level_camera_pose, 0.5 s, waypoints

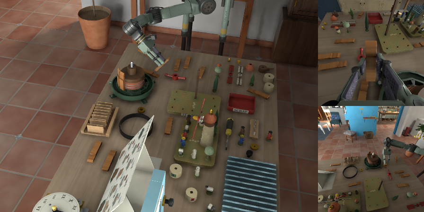R 35 1115 1644, 69 66 -30, -39 -2 -92, 27. Base. Camera 1251, 1 66 75, 100 -2 0
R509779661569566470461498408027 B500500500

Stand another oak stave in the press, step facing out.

R480769672558524422421495439017
